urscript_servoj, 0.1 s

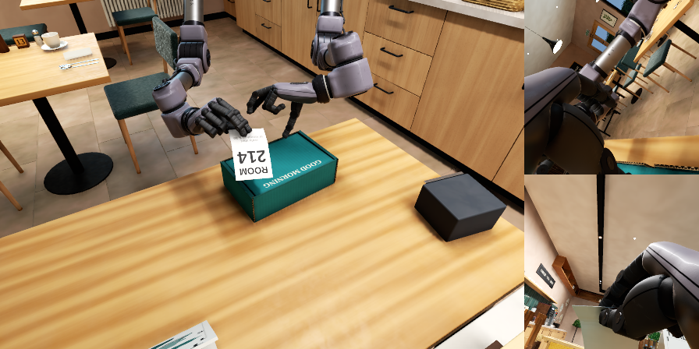R joints 34 1 66 110 -47 -83, 706 -44 200, 55 79 -27, 33 9 94, 0, tips 15 43 124, 21 54 125, 5 57 124, -12 42 58, -28 39 53. L joints 38 -6 78 67 -102 -88, 573 6 146, 17 -56 -81, 36 80 -48, 90, tips 15 6 124, 25 -99 126, 5 -99 125, -11 -41 66, -27 -38 60. Torso joints 438. Base. Camera 1263 17 567, -75 -4 -66, -2 100 -4
servoj([0.5861, 0.0205, 1.1499, 1.9221, -0.8147, -1.4517]) # right
rq_move(255) # right
set_thumb([0.015, 0.043, 0.124]) # right
set_index([0.021, 0.054, 0.125]) # right
set_middle([0.005, 0.057, 0.124]) # right
set_ring([-0.012, 0.042, 0.058]) # right
set_little([-0.028, 0.039, 0.053]) # right
servoj([0.6594, -0.0966, 1.3540, 1.1733, -1.7769, -1.5443]) # left
rq_move(16) # left
set_thumb([0.015, 0.006, 0.124]) # left
set_index([0.025, -0.099, 0.126]) # left
set_middle([0.005, -0.099, 0.125]) # left
set_ring([-0.011, -0.041, 0.066]) # left
set_little([-0.027, -0.038, 0.060]) # left
set_torso([0.438])
set_base([0.000, 0.000, 0.0000])

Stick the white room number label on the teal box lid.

servoj([0.5839, 0.0232, 1.1540, 1.9214, -0.8137, -1.4494]) # right
set_thumb([0.017, 0.046, 0.123]) # right
set_index([0.021, 0.050, 0.124]) # right
set_middle([0.005, 0.057, 0.123]) # right
set_ring([-0.011, 0.041, 0.059]) # right
set_little([-0.027, 0.039, 0.053]) # right
servoj([0.6571, -0.0992, 1.3553, 1.1740, -1.7738, -1.5448]) # left
rq_move(18) # left
set_thumb([0.015, 0.005, 0.125]) # left
set_index([0.025, -0.099, 0.125]) # left
set_base([0.000, 0.002, 0.0030])
